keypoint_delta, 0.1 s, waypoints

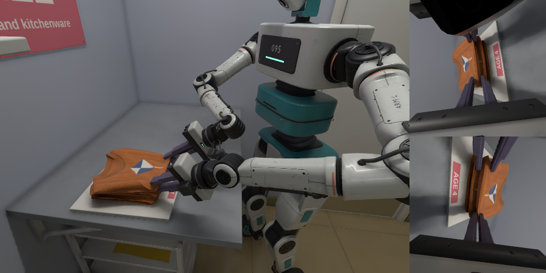R -121 428 612, -80 57 18, -57 -82 4, 6. L -131 428 475, -74 54 41, 57 82 -4, 22. Base. Camera 503, 1 49 87, 100 -1 0

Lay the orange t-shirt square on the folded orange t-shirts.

R501497500510513501490484502 L500496501501502499497494500 B500500500
